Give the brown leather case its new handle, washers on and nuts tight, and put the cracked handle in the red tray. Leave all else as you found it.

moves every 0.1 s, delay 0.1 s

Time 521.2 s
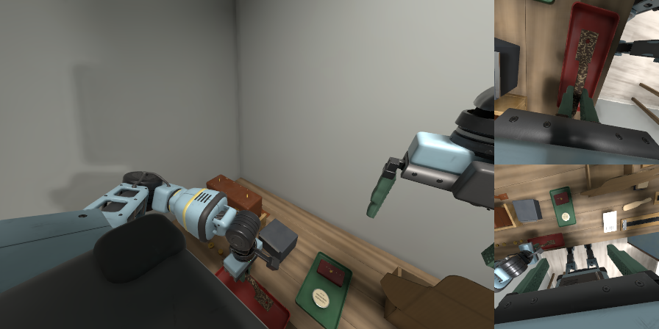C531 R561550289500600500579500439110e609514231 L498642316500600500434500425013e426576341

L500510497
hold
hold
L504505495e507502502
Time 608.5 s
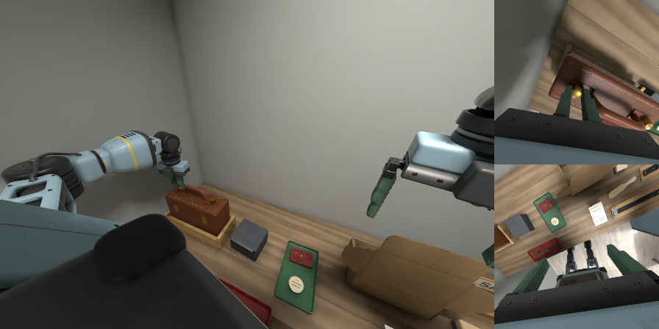C531 R561549288500600500579500439110e609514231 L426613392500600500596500472019e390554324

L500500500500557501500
L500500500500557501500
L500500500500557501500
L501500500500557500500
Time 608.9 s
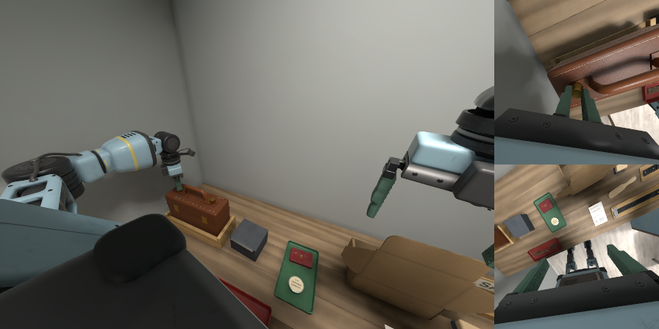C531 R561549288500600500579500439110e609514231 L426613392500600500532500405019e390554324

L501500500500557500500
L501500500500556500500
L500500500500556500500
L500500500500557500500
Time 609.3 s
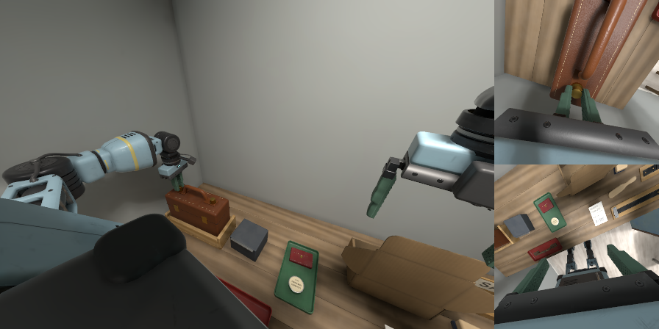C531 R561549288500600500579500439110e609514231 L426613392500600500450500414019e390554324

L500500500500557500500
L501500500500557501500
L501500500500557501500
L500500500500557500500
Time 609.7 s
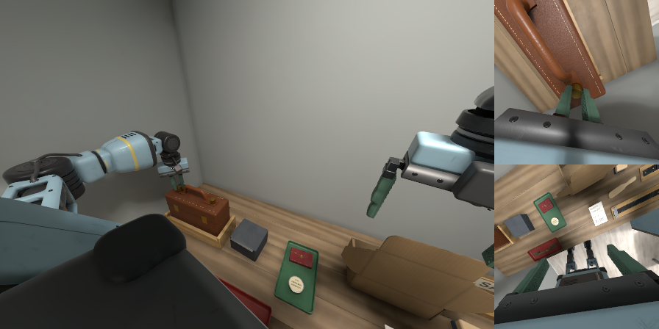C531 R561549288500600500579500439110e610514231 L426613392500600500402500482019e390554324

L500500500500542500500
L500500500500519500500
L500500500500504500500
hold
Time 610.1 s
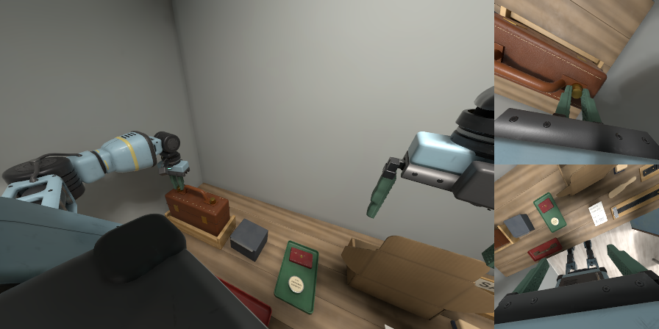C531 R561549288500600500579500439110e609514231 L426613392500600500402500520019e390554324

L500500500500500500510
L500500500500495500507
L500500500500486500500
L501500500500471500500
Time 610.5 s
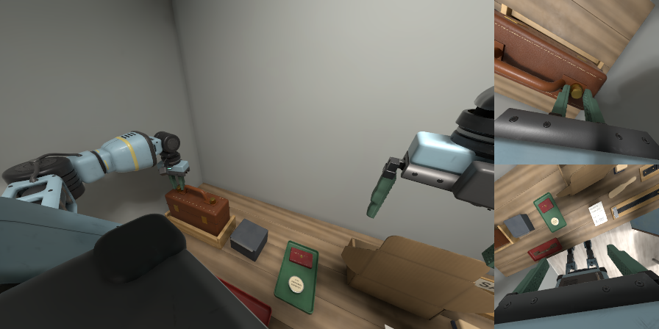C531 R561549288500600500579500439110e609514231 L426613392500600500401500514026e390554324

L500500500500455500500
L500500500500446500500
L500500500500444500500
L500500500500443500500
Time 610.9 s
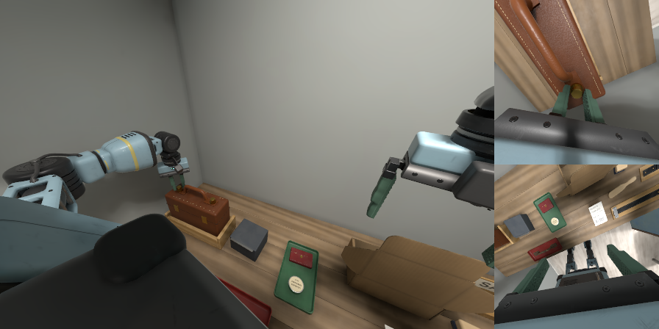C531 R561549288500600500579500439110e609514231 L426613392500600500420500440026e390554324

L500500500500443500500
L500500500500443500500
L500500500500444500500
L500500500500443499500
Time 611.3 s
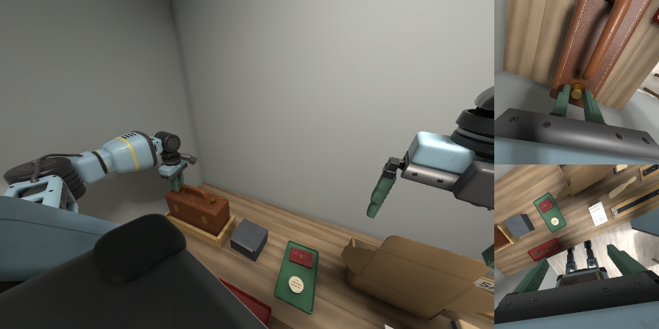C531 R561549288500600500579500439110e609514231 L426613392500600500483500402026e390555324

L500500500500443499500
L500500500500443500500
L500500500500443500500
L500500500500444500500
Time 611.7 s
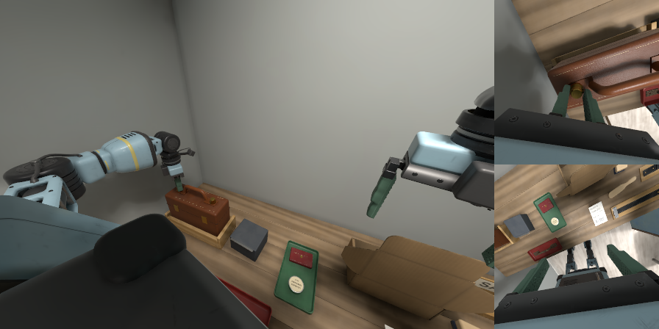C531 R561549288500600500579500439110e609514231 L426613392500600500563500422026e390555324

L500500500500444500500
L500501500500443500500
L500500500500443500500
L500500500500443499500
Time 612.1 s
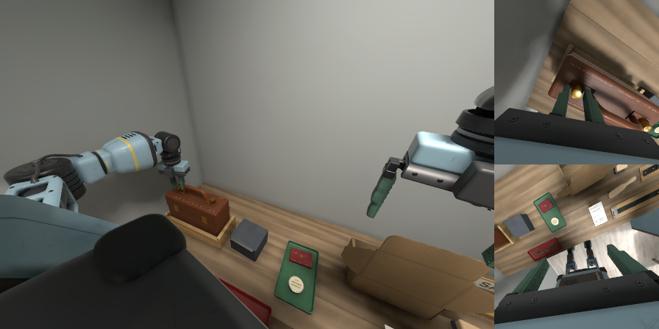C531 R561549288500600500579500439110e609514231 L426613392500600500600500496026e390555324

L500500500500443499500e499496499
L500500500500443500500
L500499500500444500500
L500500500500444500500
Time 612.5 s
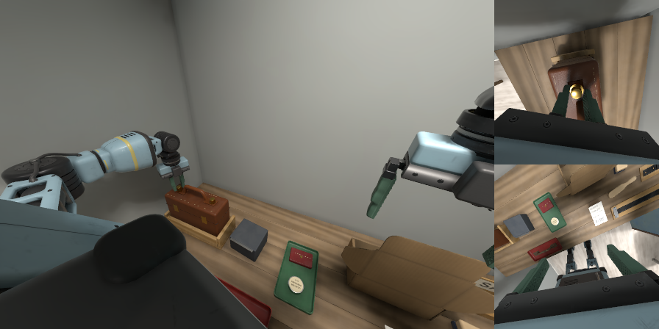C531 R561549288500600500579500439110e609514231 L426613392500600500561500580026e390554324

L500500500500443500500
L500500500500443500500
L500500500500443500500
L500500500500443500500
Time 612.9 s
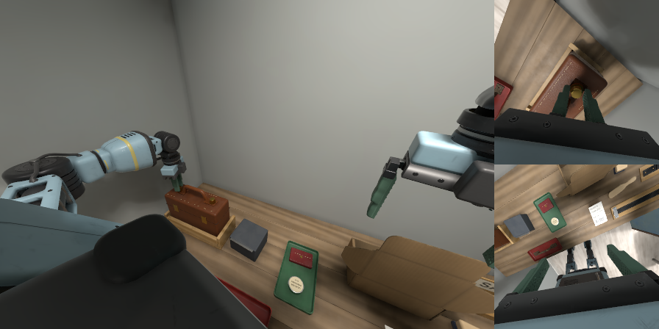C531 R561549288500600500579500439110e609514231 L426613392500600500490500599026e390554324

L500500500501454500500
L500500500501477500500
hold
hold
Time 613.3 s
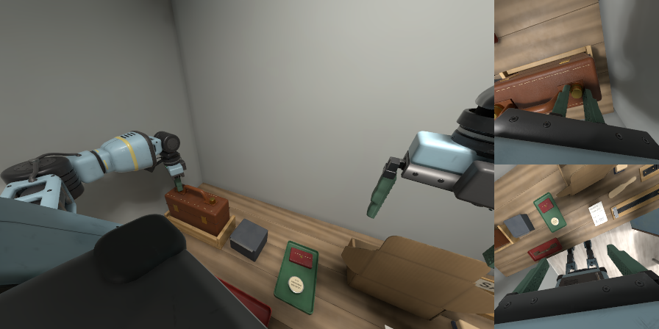C531 R561549288500600500579500439110e609514231 L426613392500600500441500581026e390554324

L500500500500509500474
L500500500499520500500
L500500500499536500500
L500500500500549500500
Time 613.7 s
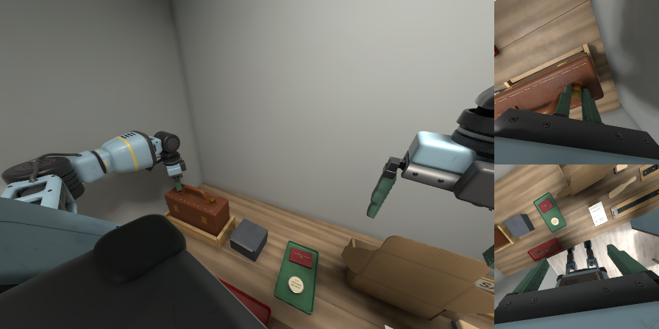C531 R561549288500600500579500439110e609514231 L426613392500600500460500591019e390554324

L500500500500555500500
L500500500500556500500
L500500500500557500500
L500500500500557500500
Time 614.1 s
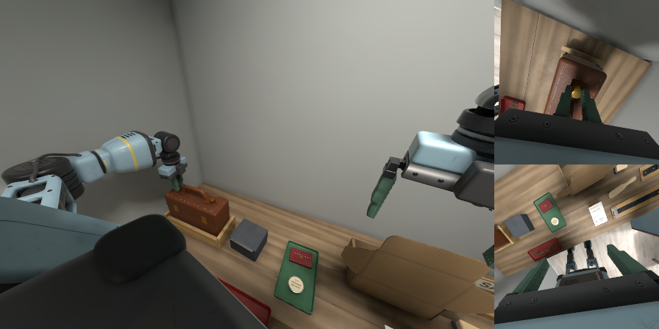C531 R561549288500600500579500439110e609514231 L426613392500600500549500587019e390554324

L500500500500557500500
L500500500500557500500
L500500501500557500500
L500500501500557500500
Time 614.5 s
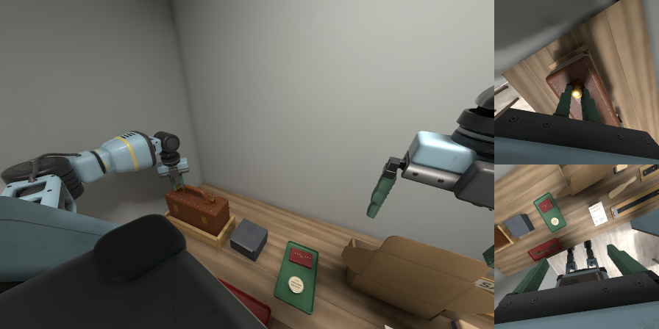C531 R561549288500600500579500439110e609514231 L426613392500600500595500530019e390554324

L500500501500556500500
L500500501500556500500
L500500500500557500500
L500500500500557500500
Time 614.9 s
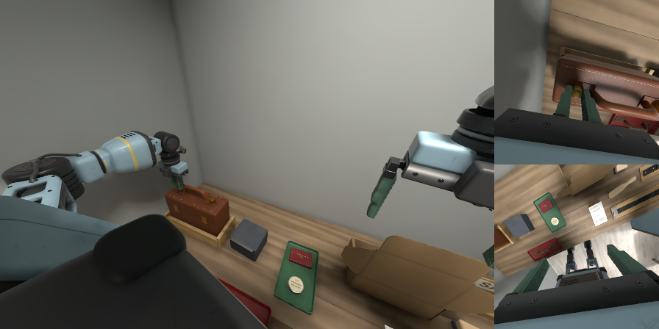C531 R561549288500600500579500439110e609514231 L426613392500600500580500439019e390554324

L501500500500557500500
L501500500500557500500
L501500500500557500500
L501500500500557500500
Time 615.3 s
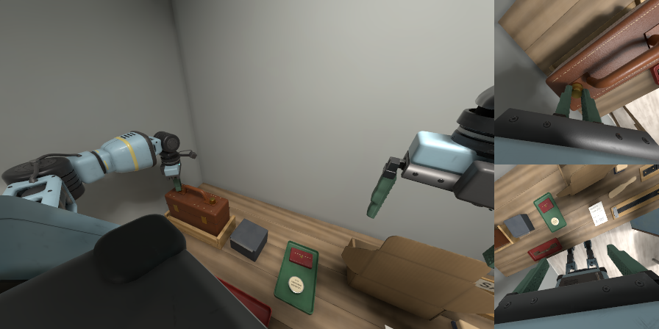C531 R561549288500600500579500439110e609514231 L426613392500600500506500400019e390554324

L501500500500556500500
L501500500500557500500
L501500500500557500500
L501500500500557500500
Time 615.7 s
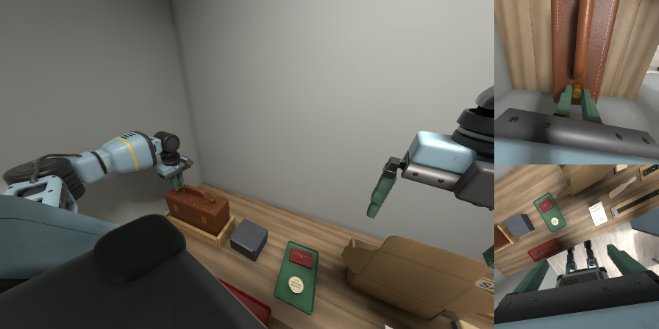C531 R561549288500600500579500439110e609514231 L426613392500600500437500423019e390555324

L501500500500556500500
L501500500500557500500
L500500500500556500500
L500500500500537500500
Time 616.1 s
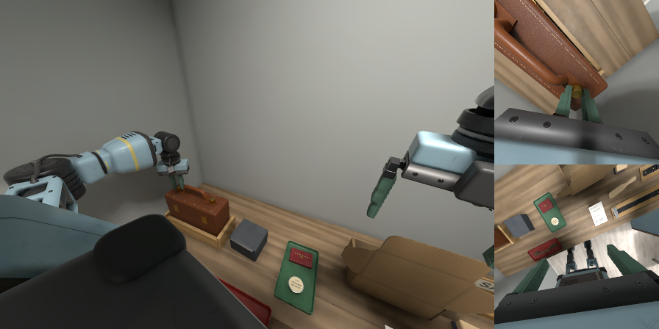C531 R561549288500600500579500439110e609514231 L426613392500600500400500507019e390555324

L500500500500515500500
hold
hold
L500500500500491500510
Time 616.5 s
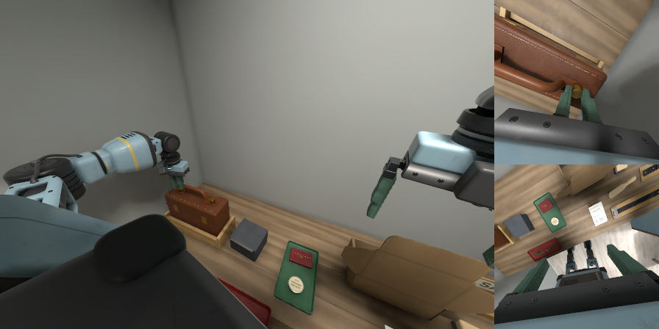C531 R561549288500600500579500439110e609514231 L426613392500600500402500520019e390555324

L500500500500480500507
L500500500500464500500
L501501500500450500500
L500501500500444500500
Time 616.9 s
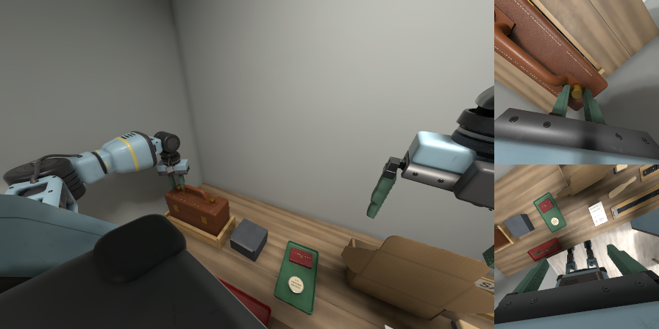C531 R561549288500600500579500439110e609514231 L426613392500600500402500480026e390555324

L500500500500444500500
L500500500500443500500
L500500499500443500500
L500500500500443500500
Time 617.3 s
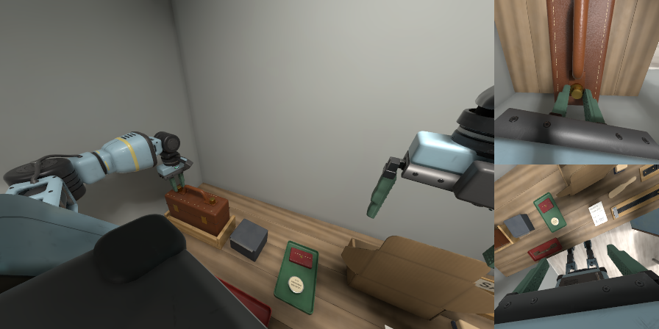C531 R561549288500600500579500439110e609514231 L426613392500600500451500413026e390555324

L500499500500444500500
L500500500500444500500
L500500500500443500500
L500500500500443500500
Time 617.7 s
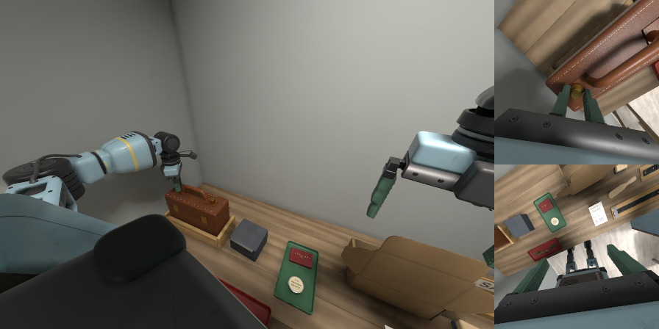C531 R561549288500600500579500439110e609514231 L426613392500600500533500405026e390555324

L500500500500443500500
L500500500500444500500
L500501500500443500500
L500500500500443500500
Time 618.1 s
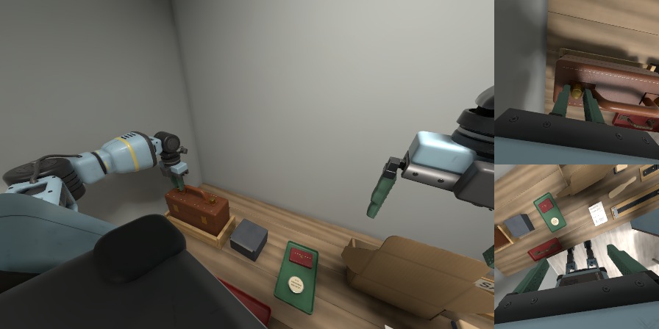C531 R561549288500600500579500439110e609514231 L426613392500600500596500473026e390555324

L500500500500443500500
L500500500500443499500
L500500500500443500500
L500499500500449500500
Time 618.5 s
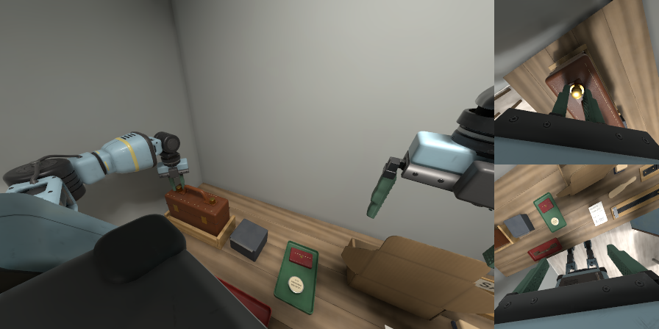C531 R561549288500600500579500439110e609514231 L426613392500600500584500555026e390555324

L501500500500469500500
L500500500
hold
hold
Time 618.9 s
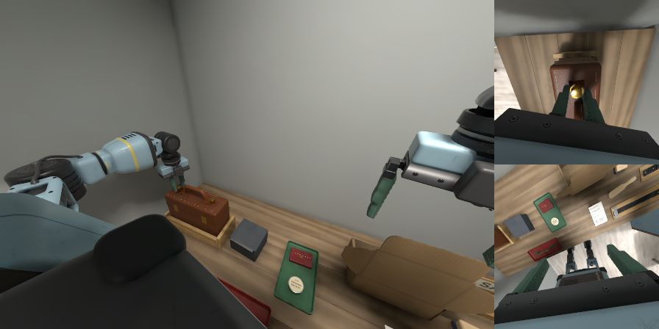C531 R561549288500600500579500439110e609514231 L426613392500600500566500576026e390555324

L500500500500509500474
L500500500501520500500
L500500501501536500500
L500500500500549500500
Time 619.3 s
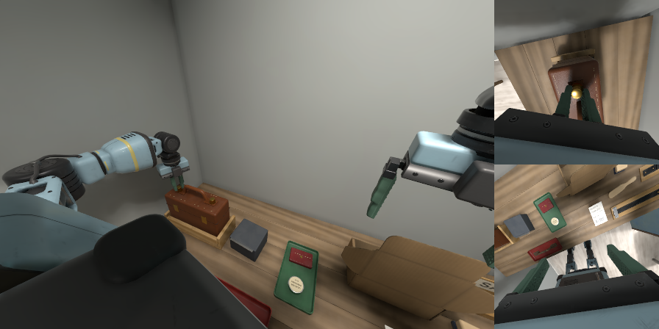C531 R561549288500600500579500439110e609514231 L426613392500600500580500560019e390555324

L500500500500555500500
L500500500500557500500
L500500501500557500500
L500500501500556501500
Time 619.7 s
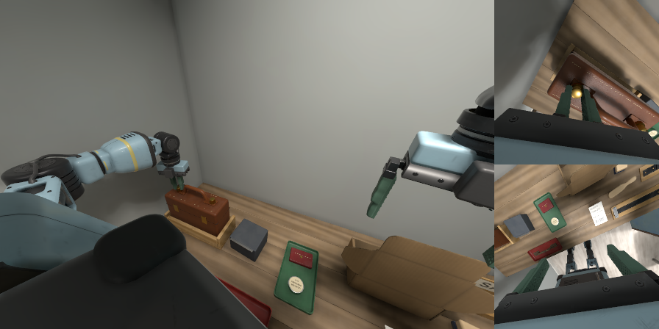C531 R561549288500600500579500439110e609514231 L426613392500600500598500482019e390555324

L500500501500556501500
L500500500500557500500
L500500500500557500500
L500500500500557501500
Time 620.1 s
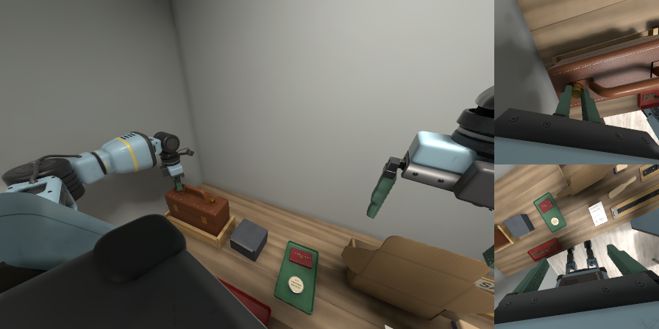C531 R561549288500600500579500439110e609514231 L426613392500600500542500409019e390555324

L500500500500557501500
L500500500500557500500
L500500500500557500500
L500500500500557500500
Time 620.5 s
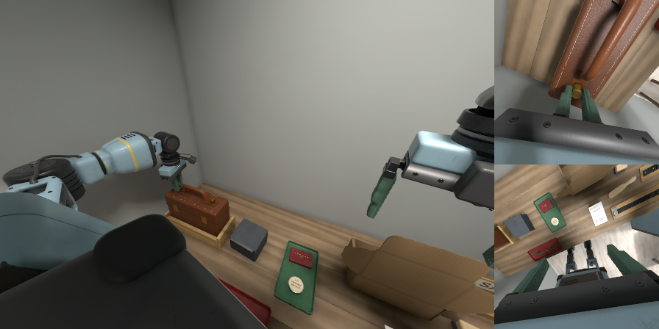C531 R561549288500600500579500439110e609514231 L426613392500600500468500405019e390555324

L500500500500556500500
L500500500500557500500
L500499500500557500500
L500499500500558500500
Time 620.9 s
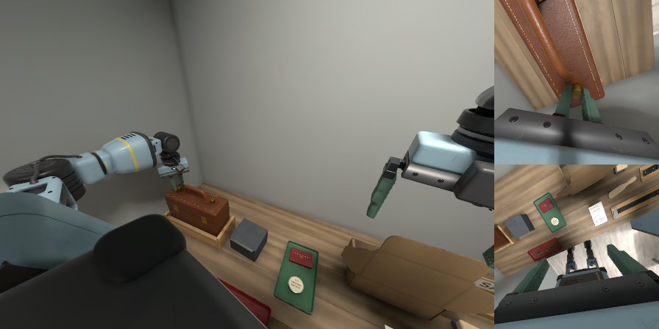C531 R561549288500600500579500439110e609514231 L426613392500600500408500461019e390555324

L500500500500552500500
L500500500500532500500
hold
hold
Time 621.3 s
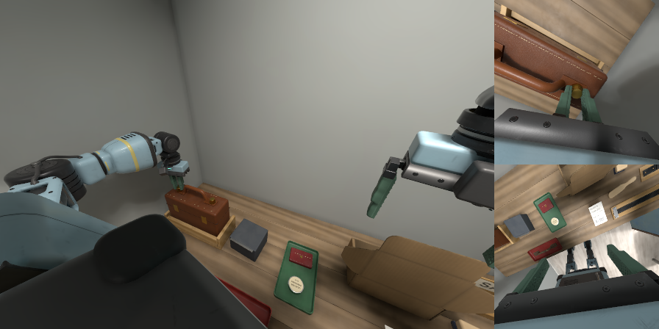C531 R561549288500600500579500439110e609514231 L426613392500600500402500519019e390556324

L500500500500501500510
L500500500500501500507
hold
hold
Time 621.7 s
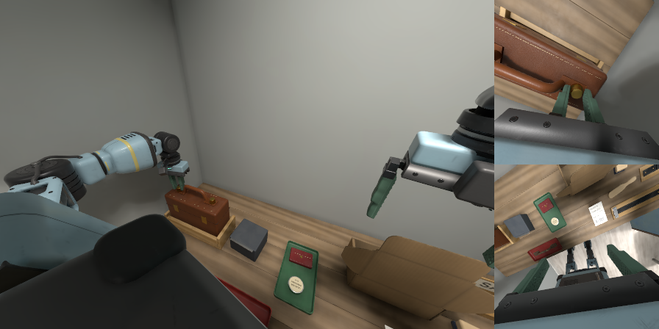C531 R561549288500600500579500439110e609514231 L426613392500600500402500520026e390556324

hold
L500495500
L500488500
L500477500
L500468500
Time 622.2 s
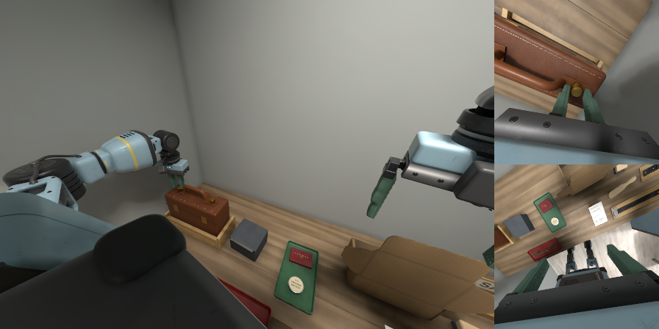C531 R561549288500600500579500439110e609514231 L426609392500600500402500520026e390555324

L500472500
L500488500
hold
hold
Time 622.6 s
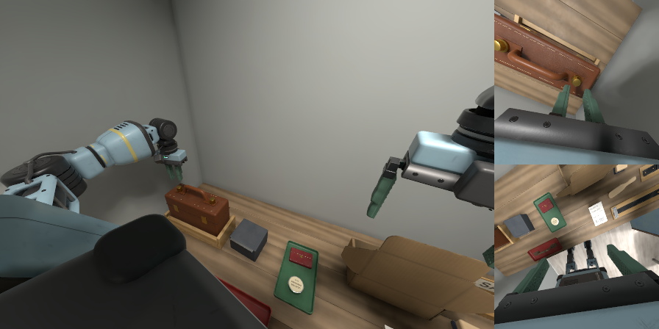C531 R561549288500600500579500439110e609514231 L426601392500600500402500520026e390554324

L500499498501499500540
L502493492501495500540
L504486483500490500540
Re500500500 L505479472500484500540e487467484
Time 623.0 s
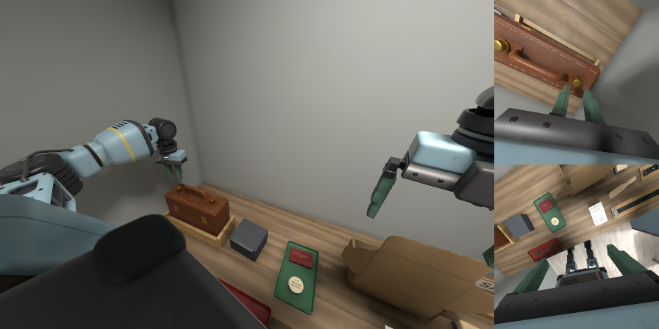C531 R561549288500600500579500439110e609514231 L426600391500600501401500517026e389551323

L506474465500480500540e486461479
L506474465500480499540
L506479469499483499540
L505487477499487500539
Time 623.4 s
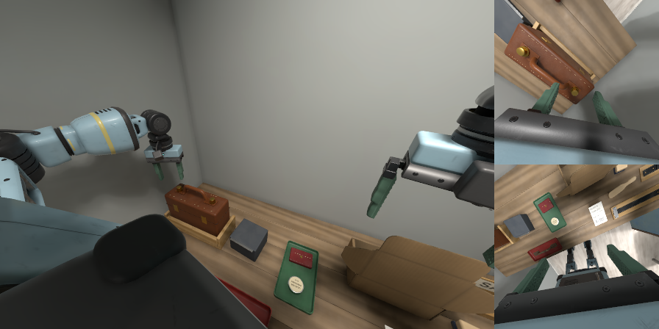C531 R561549288500600500579500439110e609514231 L429588376500600501401500487079e382533313

L503493485499491500500
L501497493
hold
L500500500
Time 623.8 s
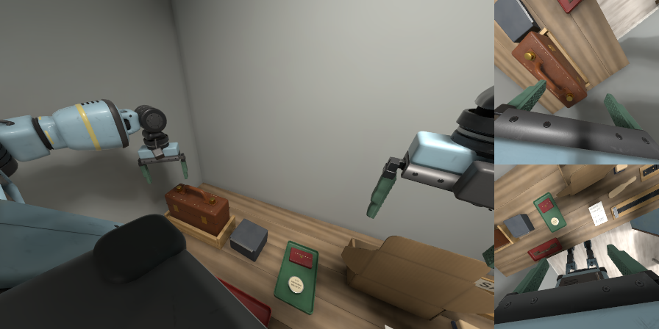C531 R561549288500600500579500439110e609514231 L430586370500600500403500476110e382530310

hold
hold
hold
hold
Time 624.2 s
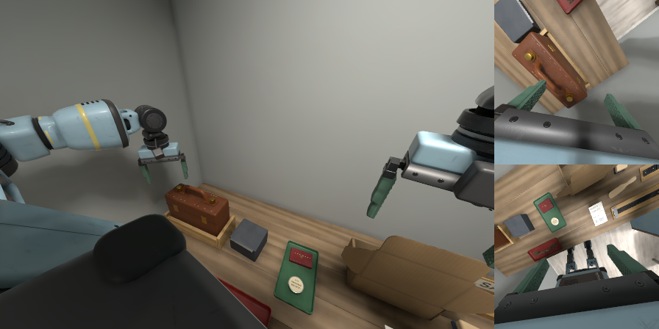C531 R561549288500600500579500439110e609514231 L430586370500600500403500476110e382530310

hold
hold
hold
hold
